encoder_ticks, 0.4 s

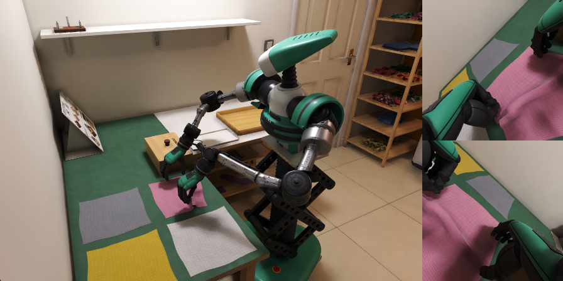R joints 66 45 -75 106 37 -64 56, 537 -111 34, 0 0 -100, 98 18 0, 68, tips 15 5 124, 22 89 125, 4 87 126, -13 87 122, -28 88 110. L joints 60 38 -66 106 31 -75 56, 538 84 48, 0 1 -100, -99 11 0, 0, tips 15 -44 122, 23 -52 126, 4 -46 123, -13 -51 121, -27 -53 110. Torso joints 244. Base. Camera 801 1001 815, -33 -82 -47, -93 37 0
2796,2565,1190,3259,2469,1315,2681,68,15,5,124,22,89,125,4,87,126,-13,87,122,-28,88,110,2726,2477,1295,3249,2403,1193,2686,0,15,-44,122,23,-52,126,4,-46,123,-13,-51,121,-27,-53,110,244,0,0,2048

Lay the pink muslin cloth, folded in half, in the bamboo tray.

2793,2565,1191,3261,2466,1307,2692,70,14,4,124,22,90,125,4,89,126,-13,90,122,-28,91,108,2730,2477,1298,3248,2416,1190,2674,0,13,-44,122,23,-51,126,3,-50,125,-13,-51,121,-27,-53,110,244,0,0,2048
